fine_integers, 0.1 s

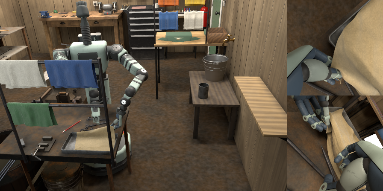R 495 67 774, -1 0 -100, 100 6 -1, 17, tips 14 17 91, 14 57 92, 5 36 62, -8 34 55. L 566 143 776, 14 -90 -41, -22 -43 88, 0, tips 12 -39 105, 19 -44 106, 3 -38 104, -11 -38 102. Base. Camera 1912 309 1724, -88 4 -47, 7 100 -4
49461,6688,77371,-21531,-22822,140,1737,1365,1658,9089,1424,5681,9165,529,3630,6197,-841,3394,5535,56600,14264,77611,19966,-1338,2891,0,1170,-3852,10480,1881,-4355,10596,283,-3840,10448,-1064,-3837,10235,0,0,0

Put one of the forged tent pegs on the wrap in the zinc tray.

49462,6685,77370,-21531,-22822,140,1182,1414,2162,9073,1438,5488,9152,528,3629,6184,-844,3384,5614,56596,14261,77612,19970,-1347,2889,0,1662,-7145,8759,1495,-2079,9465,392,-3059,9954,-1064,-3831,10235,-10,14,-2
